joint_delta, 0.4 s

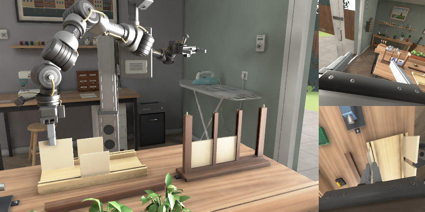R joints 65 138 -134 67 -35 37 21, -270 -743 172, 0 0 -100, -19 98 0, 6. L joints 69 42 -61 143 -30 -32 -86, 442 15 440, 44 -89 -12, -90 -44 -4, 110. Torso joints 800. Base. Camera -54 -1569 461, 16 96 -22, 99 -16 0

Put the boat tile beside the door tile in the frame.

R355539652647477490584494 L499500500499501501499500 B500500500
